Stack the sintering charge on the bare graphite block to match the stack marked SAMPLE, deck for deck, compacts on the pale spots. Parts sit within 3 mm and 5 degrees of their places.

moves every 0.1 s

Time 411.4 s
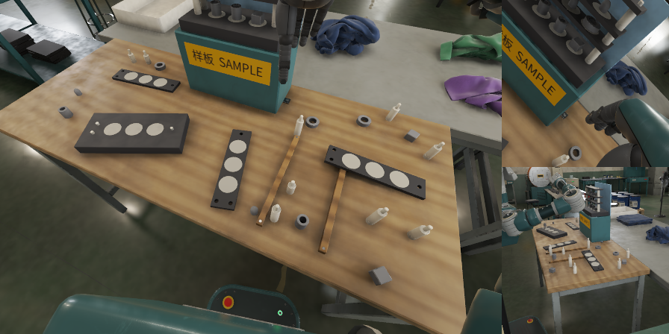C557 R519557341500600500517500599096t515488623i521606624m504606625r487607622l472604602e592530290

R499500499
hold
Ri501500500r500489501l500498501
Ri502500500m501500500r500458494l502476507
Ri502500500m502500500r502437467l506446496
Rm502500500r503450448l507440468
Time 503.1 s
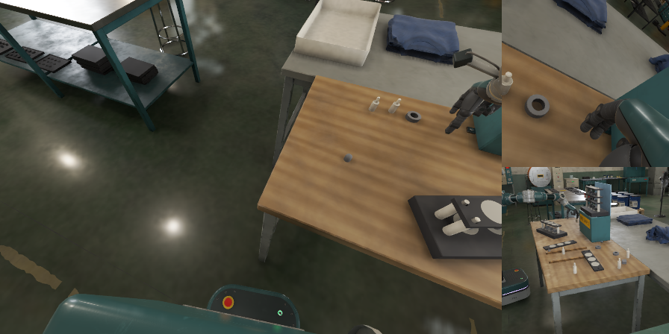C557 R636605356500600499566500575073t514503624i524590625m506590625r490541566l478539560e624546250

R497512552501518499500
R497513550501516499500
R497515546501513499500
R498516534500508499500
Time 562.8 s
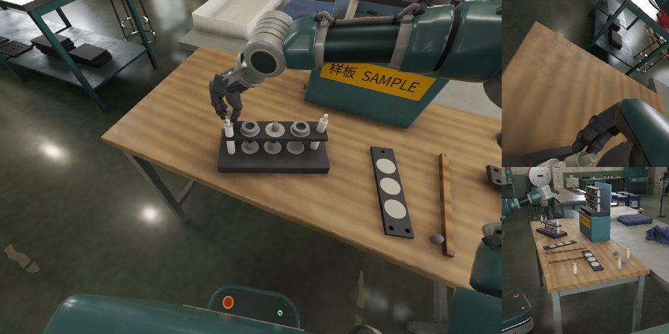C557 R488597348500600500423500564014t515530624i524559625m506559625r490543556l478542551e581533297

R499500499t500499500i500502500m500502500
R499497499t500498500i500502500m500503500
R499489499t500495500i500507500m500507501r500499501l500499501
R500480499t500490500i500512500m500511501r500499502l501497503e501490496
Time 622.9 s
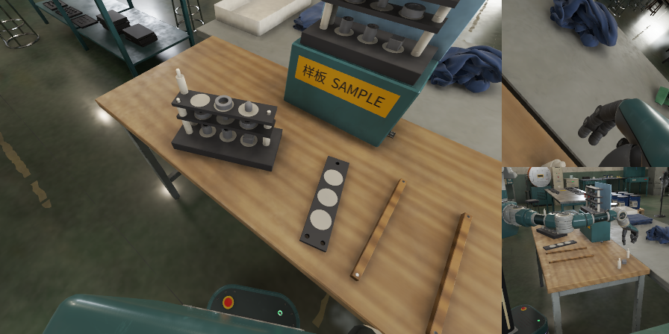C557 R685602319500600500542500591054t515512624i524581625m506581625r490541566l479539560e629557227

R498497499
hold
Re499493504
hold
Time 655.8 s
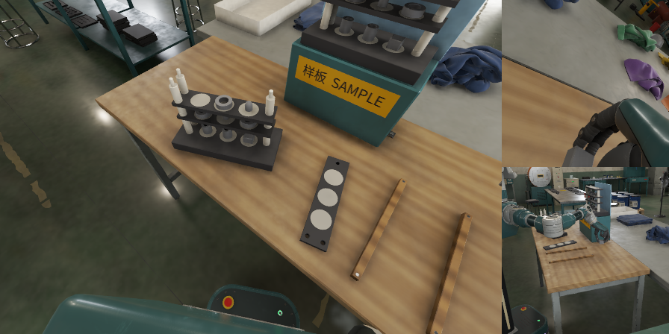C557 R641602306501600501584499554023t515526624i524563626m506564625r490542556l478541551e627556207

R442486510499493501500
R443486510499494501500
R443486511500494500500
R443486511500493500500
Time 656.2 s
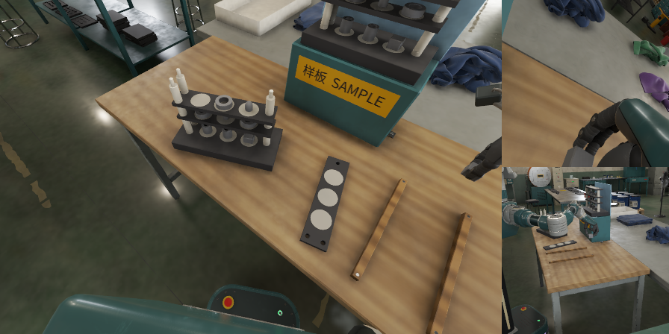C557 R617596310501600500579499561023t515526624i524563626m506564625r490543556l478542551e628556216

R443486510500493500500
R444486510500493501500
R444485511500494501500
R444485511500494500500
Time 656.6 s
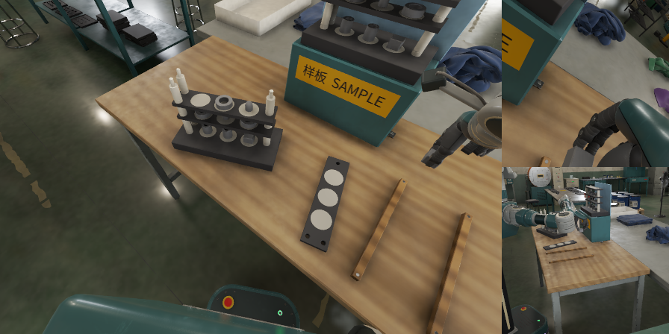C557 R594591314500600501573500569023t515526624i524563626m506564625r490543556l478542551e629556233

R444486511500493500500
R444486511500493500500e487477547
R444486511500494500500e484473548
R444484512500494500500e479475549
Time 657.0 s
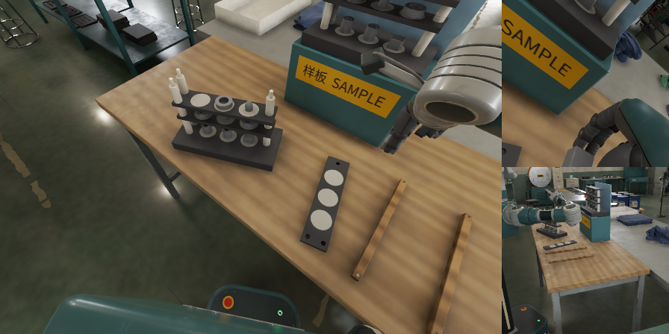C557 R571585319501600501566499575023t515526624i524563626m506564625r490543556l478542551e623549254

R444486512499493500500e475475547
R445486513500493500500e471465541
R445486513500493500500e467459536
R445485513500494501500e463459532
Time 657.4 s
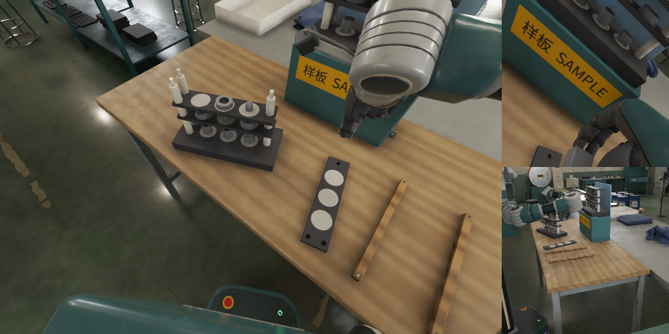C557 R548580324501600500558500581023t515526624i524563626m506564625r490543556l478542551e611536273

R445485514500494501500e460465530
R445485515500494500500e458475530
R445486515501493500500t501522493i498488496m500491497e458484529
R445486516501493500500e457488527
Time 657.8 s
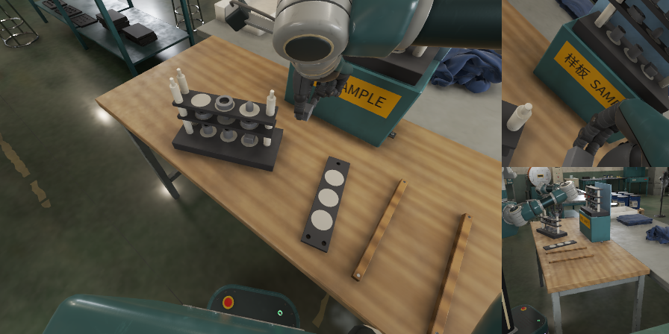C557 R525574330501600500551500586023t515526624i523563626m506564625r490543556l478542551e593524286

R446486517500493500500e457490524
R446485519500494500500e456492521
R447485521501494501500e455494518
R448486522501493501500e455496516
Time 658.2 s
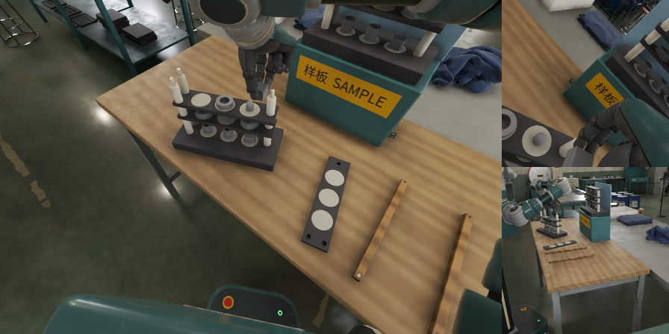C557 R503568338501600500543500590023t514526624i523563626m506565625r490543556l478542551e574520295

R449488525501493500500e455498514
R449492527501494500500e453501513
R450500528501495500500e452506512
R452509527500496501500
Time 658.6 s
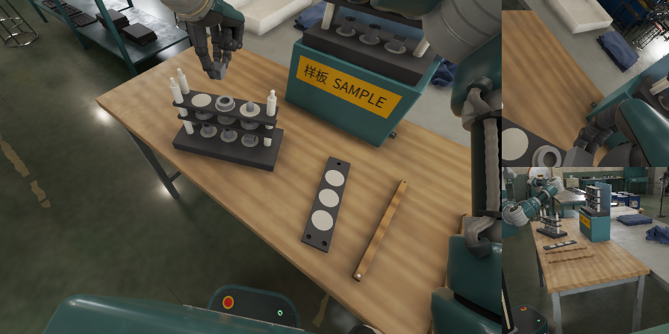C557 R485565347501600500535500594023t514526624i523563626m506565625r490543556l478542551e554520300

R461525522500497500500
R472536517501497500500
R485537509
R495529503t503521493
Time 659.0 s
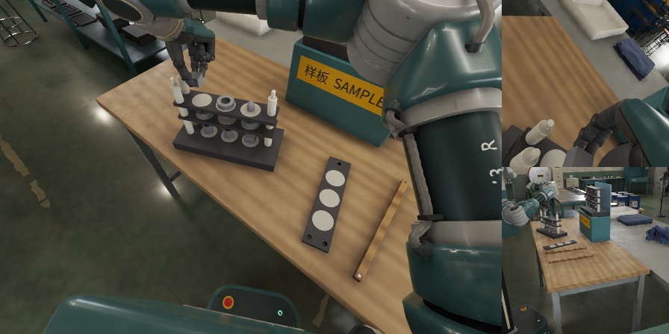C557 R470578356501600499531500595023t514526624i523563626m506565625r490543556l478542551e542528304

R500516499
hold
hold
hold
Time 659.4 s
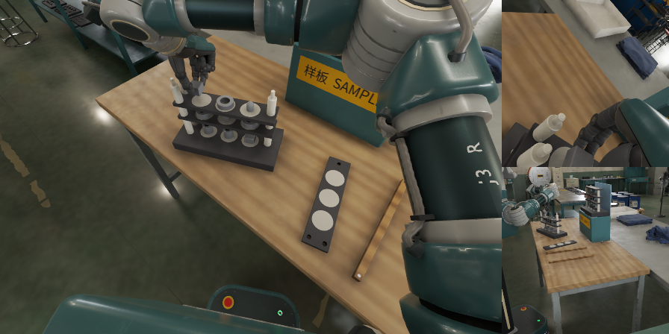C557 R470582356501600500531500595023t515526624i523563626m506564625r490543556l478542551e542530305

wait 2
R501500499
R501501499
hold
R500500499
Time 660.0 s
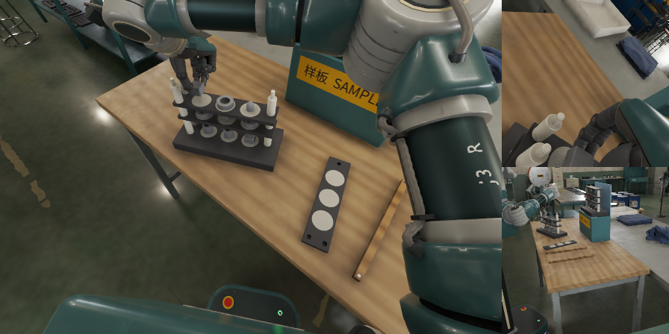C557 R470582356501600500531500595023t515526624i523563626m506564625r490543556l478542551e542531305

hold
hold
R501508501500501500500e501513504
R502515502e500523507
R501517502500501500500
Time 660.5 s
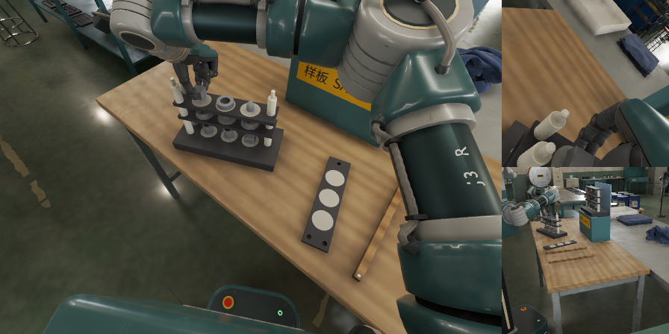C557 R470586357501600500532500595023t515526624i523563626m506564625r490543556l478542551e543535306

R500512500
R500506498
hold
R500500499
hold
Rt502516496i499491497m500493497
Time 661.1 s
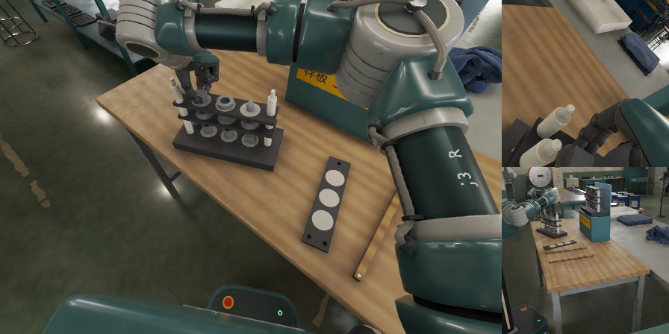C557 R470589357500600500532500595024t515525624i524563626m507565625r490543556l478542551e543538307

R500501499t501506499i500497499m500498499
Rt500499500i500501500m500501500
Rt500499500i500501500m500501500
R499500499t500499500i500502500m500502500
Rt500498500i500502500m500502500
R500497499t500495500i500507500m500507500r500499501l500499501
R500488499t500490500i500513500m500511500r500497503
